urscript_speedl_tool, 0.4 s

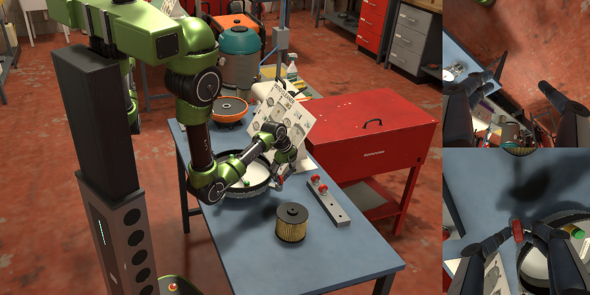R 223 990 1274, -10 99 -1, -95 -10 -29, 12, tips 0 -14 144, 12 14 146, -12 16 146. L -485 829 1756, 4 99 15, -92 -2 38, 74, tips 0 46 146, 12 -45 147, -12 -45 146. Base. Camera 1099, -1 55 84, 100 2 0

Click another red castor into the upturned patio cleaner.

speedl(in_tool([0.000, 0.002, -0.005, 0.00, 0.00, 0.00]), a=5) # right
rq_move(229) # right
set_thumb([0.000, -0.060, 0.027]) # right
set_index([0.000, 0.051, 0.021]) # right
set_middle([0.000, 0.058, 0.022]) # right
speedl(in_tool([0.000, 0.000, 0.000, 0.00, 0.00, 0.00]), a=5) # left
rq_move(104) # left
set_thumb([0.000, 0.000, 0.000]) # left
set_index([0.000, 0.000, 0.000]) # left
set_middle([0.000, 0.000, 0.000]) # left
set_base([0.000, 0.000, 0.000])
